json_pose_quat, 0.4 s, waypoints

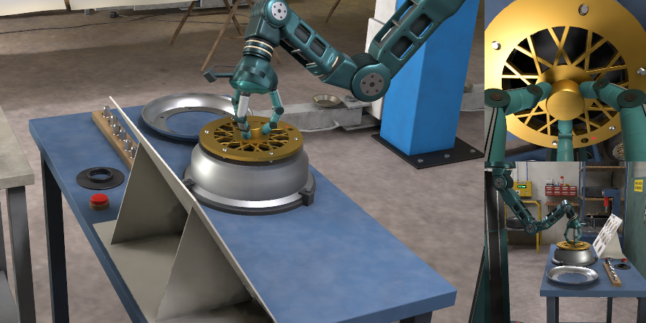R 455 269 129, -1 -1 -100, -10 -99 1, 37, tips 0 -26 151, 23 13 151, -23 13 151. Base. Camera -1 1769 813, 27 -86 -44, -95 -32 4
{"arm": {"position": [0.455, 0.269, 0.129], "rotation": [0.003, 0.999, -0.051, -0.004], "gripper": 0.037, "thumb": [0.000, -0.026, 0.151], "index": [0.023, 0.013, 0.151], "middle": [-0.023, 0.013, 0.151]}, "base": [0.000, 0.000, 0.000]}

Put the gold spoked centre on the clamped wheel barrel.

{"arm": {"position": [0.453, 0.268, 0.121], "rotation": [0.002, 0.999, -0.051, -0.003], "gripper": 0.022, "thumb": [0.000, 0.004, 0.134], "index": [-0.012, -0.008, 0.125], "middle": [0.013, -0.007, 0.125]}}
